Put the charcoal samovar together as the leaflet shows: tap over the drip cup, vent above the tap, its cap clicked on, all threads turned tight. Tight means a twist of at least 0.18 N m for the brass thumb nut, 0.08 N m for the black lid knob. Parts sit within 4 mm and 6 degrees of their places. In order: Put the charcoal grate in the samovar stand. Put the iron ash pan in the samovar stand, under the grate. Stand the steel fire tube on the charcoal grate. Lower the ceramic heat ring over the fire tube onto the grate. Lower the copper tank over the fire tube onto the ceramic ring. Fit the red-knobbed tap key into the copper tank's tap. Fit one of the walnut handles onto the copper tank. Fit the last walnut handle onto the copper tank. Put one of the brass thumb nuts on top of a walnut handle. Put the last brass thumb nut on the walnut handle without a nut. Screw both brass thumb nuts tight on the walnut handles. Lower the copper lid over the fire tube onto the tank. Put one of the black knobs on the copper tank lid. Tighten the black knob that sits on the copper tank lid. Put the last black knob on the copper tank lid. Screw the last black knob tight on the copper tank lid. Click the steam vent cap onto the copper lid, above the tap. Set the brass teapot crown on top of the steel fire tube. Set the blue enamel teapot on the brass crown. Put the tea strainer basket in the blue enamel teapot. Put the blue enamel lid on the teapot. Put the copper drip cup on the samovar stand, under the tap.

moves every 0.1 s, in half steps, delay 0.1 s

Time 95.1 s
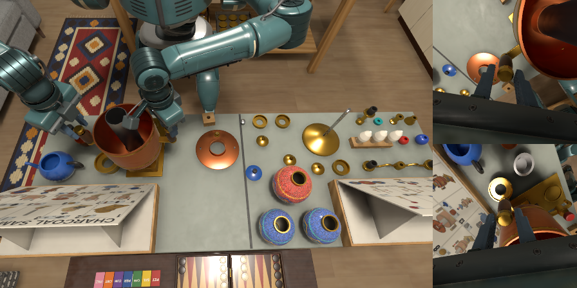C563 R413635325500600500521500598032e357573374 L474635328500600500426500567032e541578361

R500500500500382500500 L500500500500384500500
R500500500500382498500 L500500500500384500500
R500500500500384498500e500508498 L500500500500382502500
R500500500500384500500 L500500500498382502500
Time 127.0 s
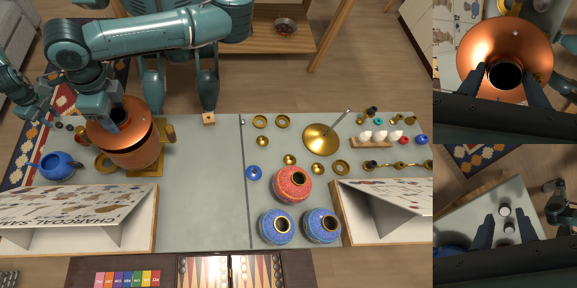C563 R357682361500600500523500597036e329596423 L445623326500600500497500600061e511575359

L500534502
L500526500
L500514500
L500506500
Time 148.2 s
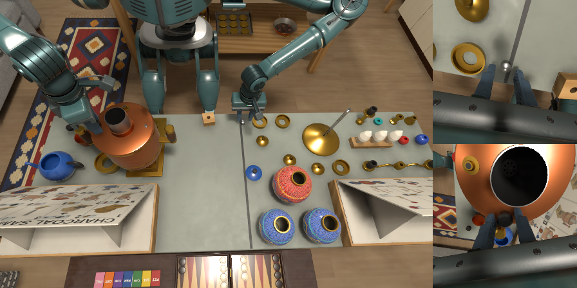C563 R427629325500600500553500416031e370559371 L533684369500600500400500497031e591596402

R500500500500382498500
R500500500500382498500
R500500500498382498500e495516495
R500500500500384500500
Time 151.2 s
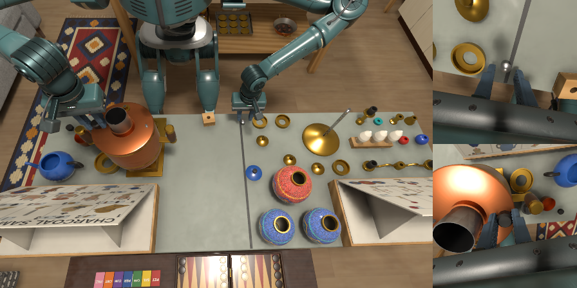C563 R427629325500600500400500496024e365577367 L533684369500600500400500497031e591596402

R500500500500616500500
R500500500500616500500
R500500500500618502500
R500500500500618502500e503484504
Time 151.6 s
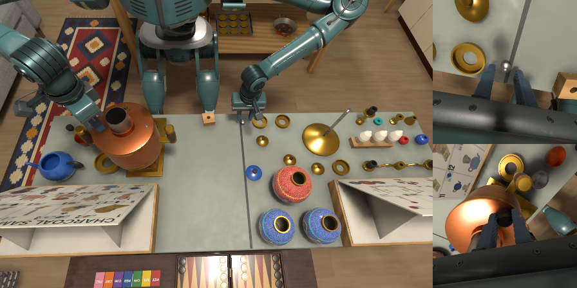C563 R427629325500600500434500575024e365574367 L533684369500600500400500497031e591596402

R500500500500618500500
R500500500502618500500
R500500500502618500500e505484503
R500500500500616502500
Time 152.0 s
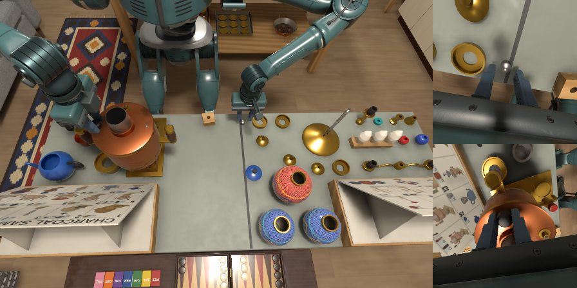C563 R427629325500600500519500598024e366571368 L533684369500600500400500497031e592596402

R500500500500616502500
R500500500500618500500
R500500500500618500500e505480505
R500500500500618502500
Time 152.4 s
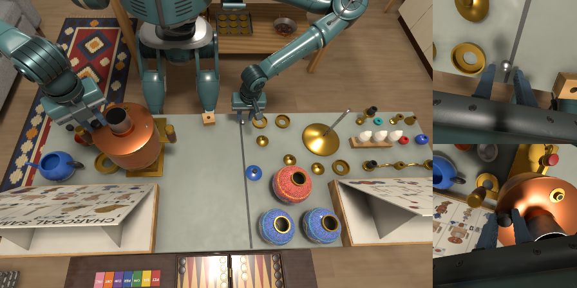C563 R427629325500600500588500547024e367568369 L533684369500600500400500497031e592596402

R500500500500618502500
R500500498500616500500
R498500498500618500500e509480504
R498500500500618502500
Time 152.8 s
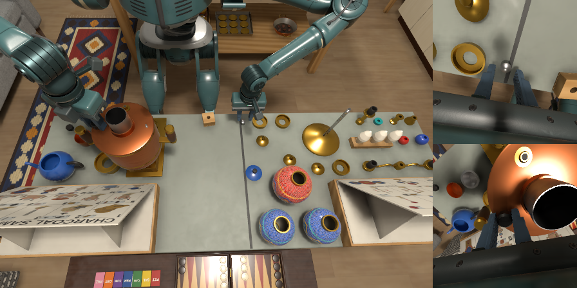C563 R427629325500600500592500461024e368564370 L533684369500600500400500497031e592596402

R500500500500618500500
R500500500502618500500
R498500500502616502500e513476506
R498500500500608502510
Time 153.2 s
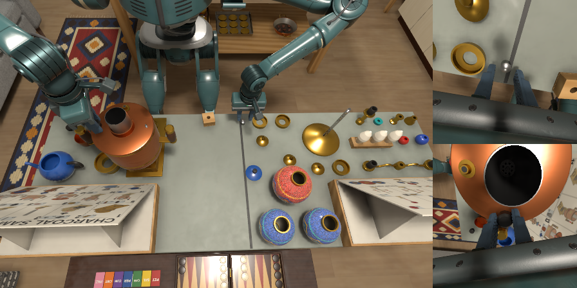C563 R427629325500600500527500404024e370559371 L533684369500600500400500497031e591596402

R500500500500568502507
R500500500
hold
R500500500500492500500
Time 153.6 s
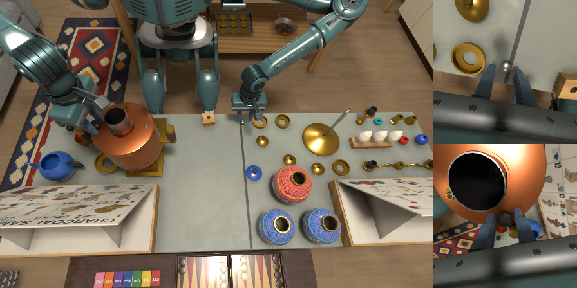C563 R427629325500600500486500401031e372556372 L533684369500600500400500497031e591596402

R500500500500450498500
R500500500500406498500
R500500500500386500500
R500500500500382500500e495516495
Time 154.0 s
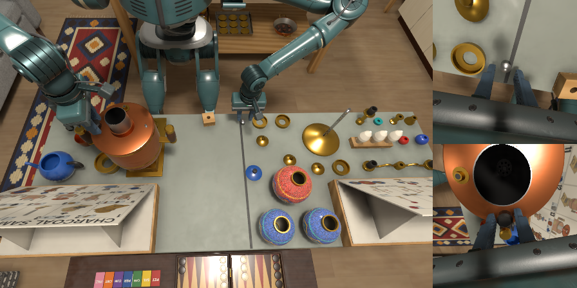C563 R427629325500600500533500406031e370559371 L533684369500600500400500497031e591596402

R500500500500382500500
R502500500500384500500
R500500500500382498500
R500500500500382498500e491516498
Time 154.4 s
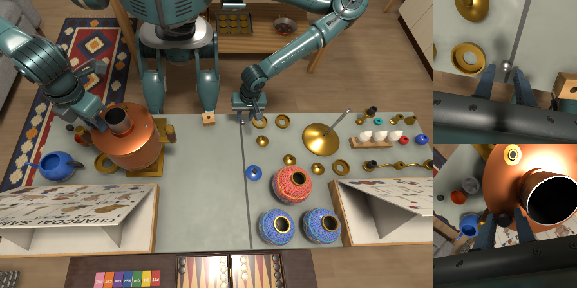C563 R427629325500600500594500467031e369563370 L533684369500600500400500497031e592596402

R500500500500382500500
R502500500500382500500
R500502500500384498500
R500500500500384498500e494512499
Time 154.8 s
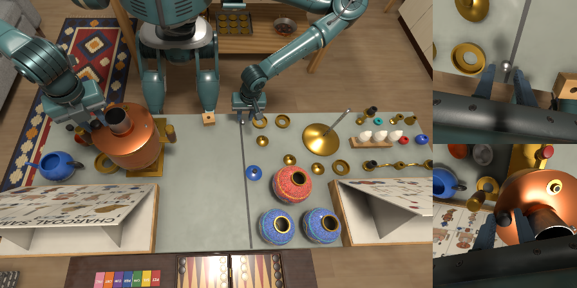C563 R427629325500600500584500554031e367567369 L533684369500600500400500497031e592596402

R500500502500382500500
R500500500500382500500
R500500500500382498500e497512496
R500500500500384498500
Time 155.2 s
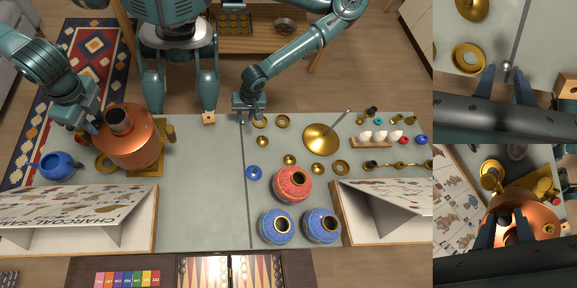C563 R427629325500600500511500599031e366571368 L533684369500600500400500497031e592597402

R500500500500384498500
R500500500500382500500
R500500500500382500500e500508498
R500500500500384498500
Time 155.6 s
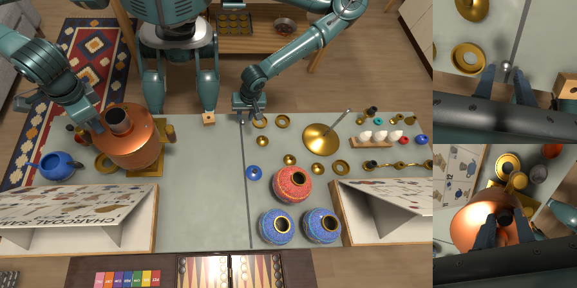C563 R427629325500600500429500570031e366574367 L533684369500600500400500497031e591596402

R500500500500390498500
R500500500500402500489
R500500500500442500500
R502500500500480500500
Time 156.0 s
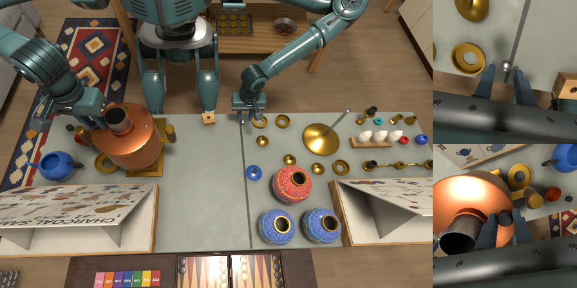C563 R427629325500600500400500502024e365576367 L533684369500600500400500497031e592596402

hold
hold
R500500500500502500495
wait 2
R500500500500550500500e502488502
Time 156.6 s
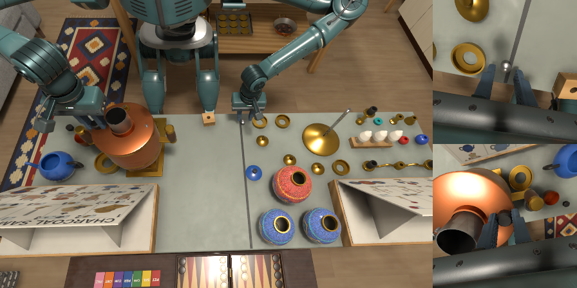C563 R427629325500600500400500499023e365577367 L533684369500600500400500497031e592596402

R500500500500600500500
R500500500500614502500
R500500500500616502500
R500500500500618502500e503484504
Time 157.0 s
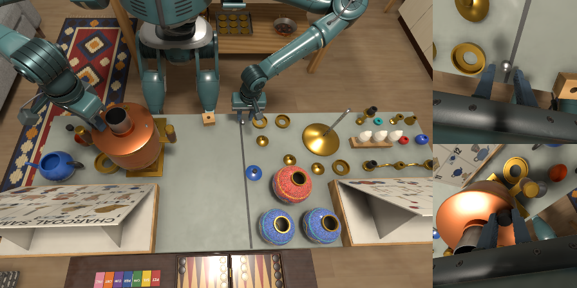C563 R427629325500600500416500554023e366574367 L533684369500600500400500497031e592596402

R498502500500618502500
R498502500500618502500
R498502500502618500500
R498502500502616500500e501482506
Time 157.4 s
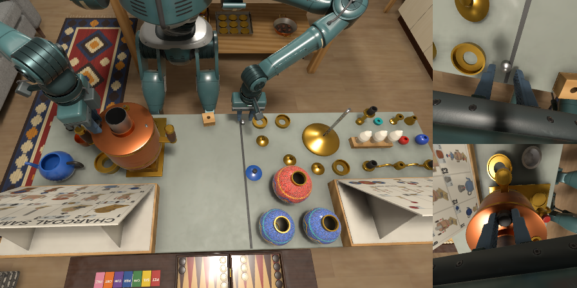C563 R427629325500600500491500600023e366572368 L533684369500600500400500497031e592596402

R498500500502618502500
R498500500502618502500
R500502500500616502500
R500502500500618502500
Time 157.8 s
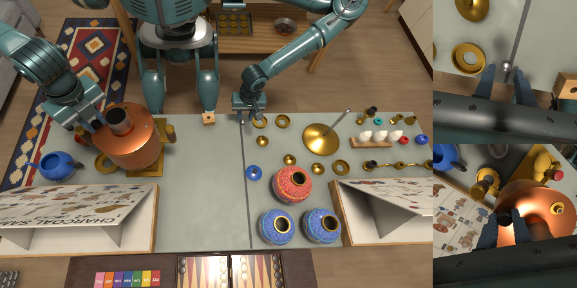C563 R427629325500600500572500570023e367568368 L533684369500600500400500497031e591596402

R500502500500618500500e507480505
R500502500500616502500
R500502500500616502500
R500502500500618500500
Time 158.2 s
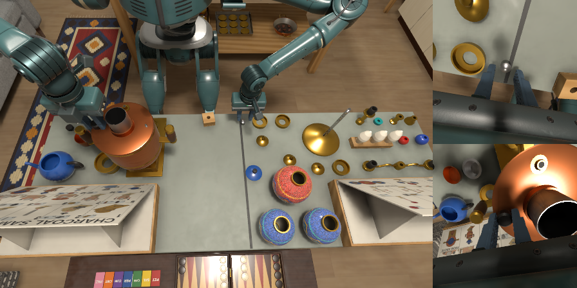C563 R427629325500600500599500487023e368564369 L533684369500600500400500497031e591596402

R500502500500614502500e509480504
R500502500500594502500
R500500500500570500500
R500500498500540500500
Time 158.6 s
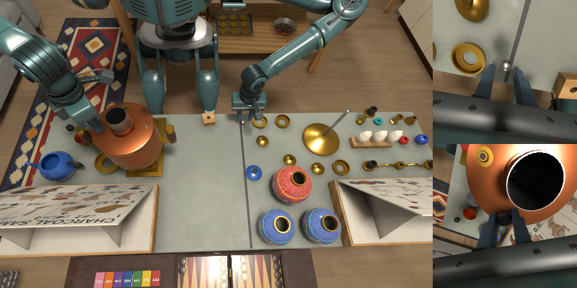C563 R427629325500600500559500419023e369561370 L533684369500600500400500497031e591596402

hold
hold
R499500496500494500500
R501500494500490500500
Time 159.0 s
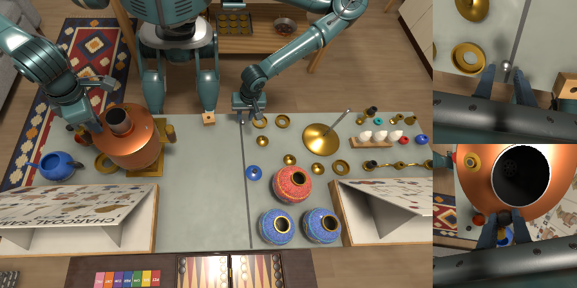C563 R427629326500600500544500410024e370560371 L533684369500600500400500497031e591596402

R501500496500492500500
R500500498500496500510
R500500498500498500508
R500500500
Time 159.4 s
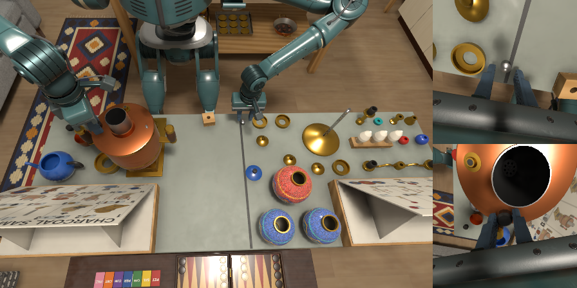C563 R427629325500600500548500412030e370560370 L533684369500600500400500497031e591596402

hold
R500500500
hold
R500498500
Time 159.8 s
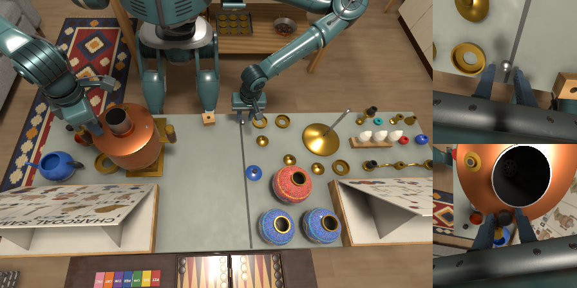C563 R427629325500600500548500412032e370561370 L533684369500600500400500497031e591596402

R500482500
R498466500
R487462507500494500500
R472470513500484500500
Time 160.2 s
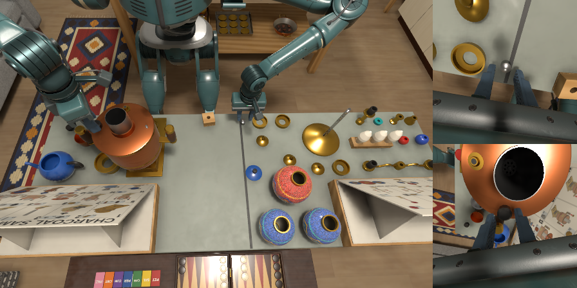C563 R427624325500600500549500413032e370559371 L533684369500600500400500497031e591596402

R444484529500468500500e448500538
R418502542500454500503e425514553
R405528546500442500500e417534556
R407550546500436500500
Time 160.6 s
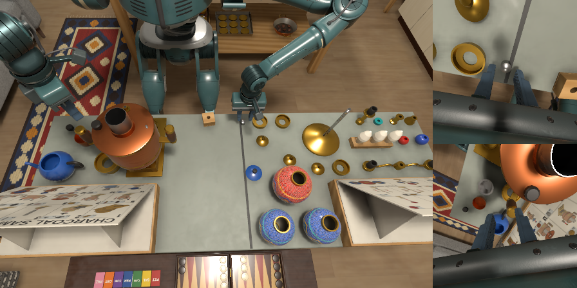C563 R413622332500600500571500430035e359560379 L533684369500600500400500497031e592596402

R419568544500432500500
R428578540500428500500
R434586537502426500500
R440590536502426500500
